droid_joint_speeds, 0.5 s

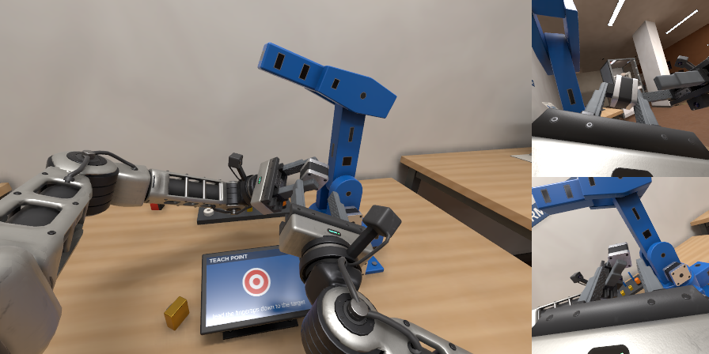R joints 62 0 -82 108 -29 -70 -82, 447 182 249, 85 51 15, 53 -78 -35, 55. L joints 90 59 -115 80 -138 -80 -156, 497 215 260, 12 -88 47, -82 -35 -45, 44. Torso joints 236. Base. Head 35 25. Camera 116 53 442, 74 52 -42, 57 -82 0

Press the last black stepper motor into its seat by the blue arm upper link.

[0.02, -0.02, 0.02, -0.08, 0.02, 0.06, 0.02, 0.50, 0.00, 0.00, 0.00, 0.01, 0.00, 0.00, 0.00, 0.71, 0.000, 0.000, 0.000, 0.000, 0.00, 0.00]
